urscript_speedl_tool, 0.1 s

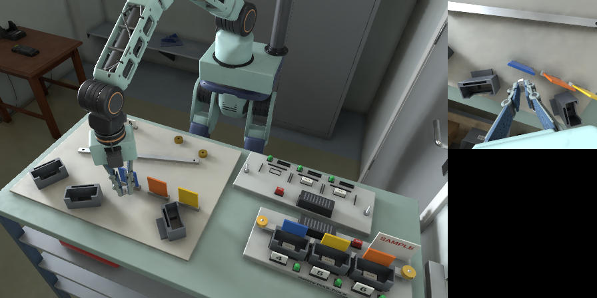R -228 674 538, 0 100 0, 96 0 27, 13. Base. Camera 1616, 3 70 72, 100 -5 0

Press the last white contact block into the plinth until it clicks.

speedl(in_tool([-0.005, 0.048, -0.200, 0.00, 0.00, 0.00]), a=5)
rq_move(255)
set_base([0.000, 0.000, 0.00])
